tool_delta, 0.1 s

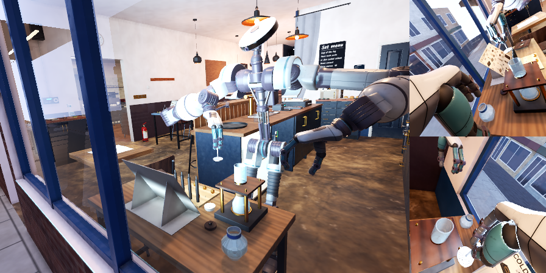R 44 272 999, 0 100 -5, 6 -5 -100, 0, tips 22 48 153, 34 69 155, 9 67 155. L 316 288 715, -26 97 6, 95 26 -19, 68, tips 21 -14 153, 34 -102 155, 9 -102 154. Base. Camera 1338, -1 22 98, 100 6 0

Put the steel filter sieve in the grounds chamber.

R544527487500500500500t500506498i499496499m500498499 L500500499500500500501t500500500i500500500 B500500500
